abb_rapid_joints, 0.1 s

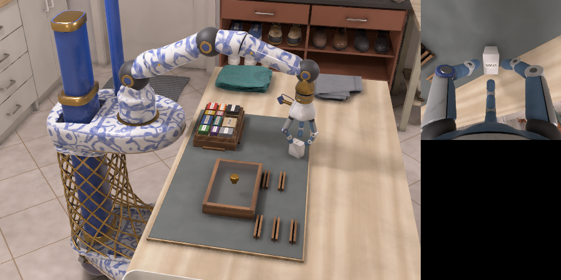R joints 11 53 3 53 -3 74 -35, 664 -99 84, 0 0 -100, 89 46 0, 45, tips 0 -30 146, 26 15 146, -27 15 146. Torso joints 496. Base. Camera 641 -1584 1038, -16 82 -55, 98 19 0
MoveAbsJ [10.6,53.3,3.1,52.6,-2.7,74.2,-35.4], vmax, fine, tool0;
g_MoveTo 44.7;
Set_thumb [0.0,-30.3,146.4];
Set_index [25.9,15.2,146.1];
Set_middle [-26.6,15.3,146.0];
Set_torso [496.0];
Set_base [0.0,0.0,0.0];

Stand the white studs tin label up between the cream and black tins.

MoveAbsJ [10.6,53.7,3.1,53.5,-2.7,72.8,-35.4], vmax, fine, tool0;
Set_thumb [0.0,-29.4,146.4];
Set_index [25.9,15.3,146.0];
Set_middle [-26.6,15.4,146.0];
Set_base [0.0,-0.1,0.0];
